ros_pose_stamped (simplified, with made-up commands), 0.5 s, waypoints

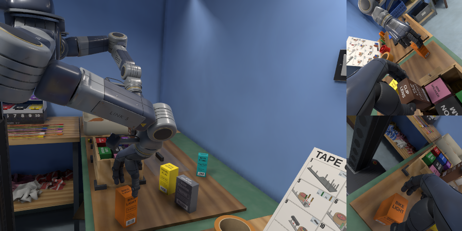R 297 -322 124, 0 0 -100, -31 95 0, 68, tips 15 5 124, 24 88 125, 7 89 126, -10 40 66, -21 39 60. L 365 -88 214, 3 -6 -100, 1 100 -6, 45, tips 15 -14 124, 23 -74 126, 6 -74 125, -10 -43 56, -22 -42 51. Base. Camera 172 -905 462, 38 90 -22, 92 -38 8
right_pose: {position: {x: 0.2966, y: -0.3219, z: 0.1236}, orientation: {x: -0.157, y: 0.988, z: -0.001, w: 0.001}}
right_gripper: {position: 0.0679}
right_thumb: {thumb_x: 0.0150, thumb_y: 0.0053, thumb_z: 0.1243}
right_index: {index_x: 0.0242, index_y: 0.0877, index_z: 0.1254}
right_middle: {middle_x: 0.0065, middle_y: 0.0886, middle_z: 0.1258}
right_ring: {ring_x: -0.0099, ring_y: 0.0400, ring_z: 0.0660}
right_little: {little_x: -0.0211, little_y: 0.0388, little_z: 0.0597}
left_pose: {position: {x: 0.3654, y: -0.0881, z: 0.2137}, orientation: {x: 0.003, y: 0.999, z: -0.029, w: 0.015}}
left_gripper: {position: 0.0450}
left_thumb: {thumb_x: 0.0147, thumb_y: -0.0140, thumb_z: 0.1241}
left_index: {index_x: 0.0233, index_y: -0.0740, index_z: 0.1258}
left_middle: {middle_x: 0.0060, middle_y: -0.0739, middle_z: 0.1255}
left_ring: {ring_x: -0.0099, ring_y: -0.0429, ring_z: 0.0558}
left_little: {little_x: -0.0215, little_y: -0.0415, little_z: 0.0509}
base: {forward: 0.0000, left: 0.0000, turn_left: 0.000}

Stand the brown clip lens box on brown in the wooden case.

right_pose: {position: {x: 0.2972, y: -0.3214, z: 0.0974}, orientation: {x: -0.163, y: 0.987, z: 0.002, w: 0.002}}
right_gripper: {position: 0.0688}
right_thumb: {thumb_x: 0.0147, thumb_y: 0.0047, thumb_z: 0.1243}
right_index: {index_x: 0.0242, index_y: 0.0879, index_z: 0.1254}
right_middle: {middle_x: 0.0065, middle_y: 0.0888, middle_z: 0.1258}
right_ring: {ring_x: -0.0099, ring_y: 0.0401, ring_z: 0.0658}
right_little: {little_x: -0.0208, little_y: 0.0387, little_z: 0.0597}
left_pose: {position: {x: 0.3705, y: -0.0931, z: 0.1750}, orientation: {x: 0.003, y: 0.999, z: -0.029, w: 0.014}}
left_gripper: {position: 0.0304}
left_thumb: {thumb_x: 0.0158, thumb_y: -0.0254, thumb_z: 0.1232}
left_index: {index_x: 0.0228, index_y: -0.0680, index_z: 0.1250}
left_middle: {middle_x: 0.0057, middle_y: -0.0678, middle_z: 0.1241}
left_ring: {ring_x: -0.0101, ring_y: -0.0432, ring_z: 0.0556}
left_little: {little_x: -0.0211, little_y: -0.0415, little_z: 0.0509}
base: {forward: -0.0004, left: -0.0001, turn_left: 0.000}
